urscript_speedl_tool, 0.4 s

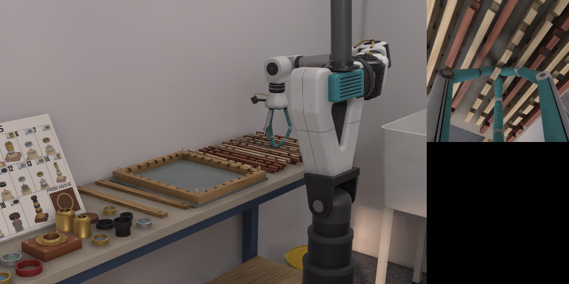R 232 664 2398, 0 100 0, 64 0 77, 11, tips 0 -15 199, 8 6 198, -8 7 198. Base. Camera 689, 0 26 97, 100 0 0

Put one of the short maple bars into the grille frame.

speedl(in_tool([-0.001, -0.001, -0.024, 0.00, 0.00, 0.00]), a=5)
rq_move(255)
set_thumb([0.000, 0.008, -0.002])
set_index([-0.010, -0.004, -0.004])
set_middle([0.008, -0.006, -0.004])
set_base([0.000, 0.000, 0.000])
